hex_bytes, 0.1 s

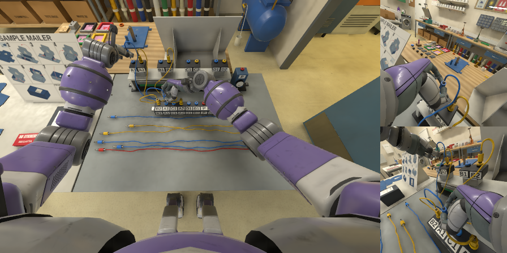R -127 481 396, -63 69 -35, -48 1 88, 2, tips 18 35 106, 18 59 108, 6 45 63, -10 43 56. L -280 368 568, 42 67 61, 83 0 -56, 3, tips 18 -34 107, 18 -58 108, 7 -45 63, -11 -44 56. Base. Head 0 63. Camera 559, 0 89 45, 100 0 0

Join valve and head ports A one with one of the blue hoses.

7E17FB81E800800800FFF8008008008008008008008008008008008007E380981C800800800FFF800800800800800800800800800800800800800800800800800
